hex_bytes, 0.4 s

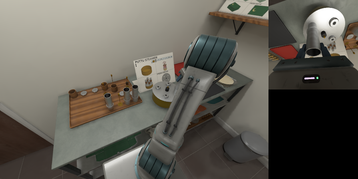R 346 488 605, -10 93 35, -96 0 -27, 48. Base. Head -23 44. Camera 1545, 0 70 71, 100 0 0

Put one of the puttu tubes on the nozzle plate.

7FA8008018007F5800655800800800800800
